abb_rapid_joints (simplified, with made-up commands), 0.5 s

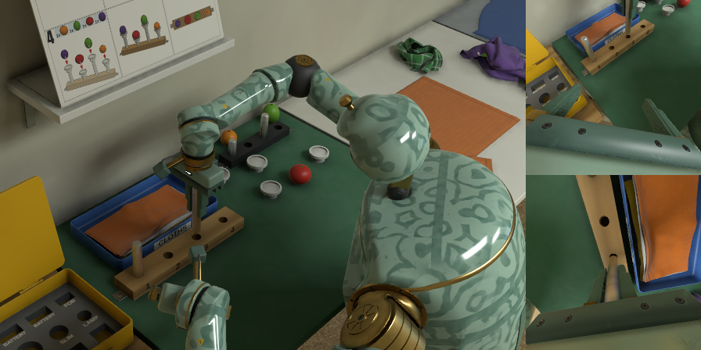R joints 118 36 -99 100 -113 105 -32, 536 -160 112, -1 0 -100, 88 -47 0, 19. L joints 60 55 -38 136 99 -80 7, 469 121 134, 34 -65 -68, -94 -22 -26, 110. Torso joints 186. Base. Camera 172 1055 1172, 15 -78 -60, -97 -24 7
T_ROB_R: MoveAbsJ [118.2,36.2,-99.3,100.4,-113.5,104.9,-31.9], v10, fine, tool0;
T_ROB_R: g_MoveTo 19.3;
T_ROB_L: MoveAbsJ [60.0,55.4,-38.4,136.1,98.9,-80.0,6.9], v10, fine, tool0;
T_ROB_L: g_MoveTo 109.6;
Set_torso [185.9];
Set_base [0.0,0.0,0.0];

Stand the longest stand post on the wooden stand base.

T_ROB_R: MoveAbsJ [116.5,36.6,-99.7,101.1,-114.4,103.3,-30.8], v40, fine, tool0;
T_ROB_R: g_MoveTo 0.1;
T_ROB_L: g_MoveTo 110.0;
Set_base [0.1,-0.1,0.0];
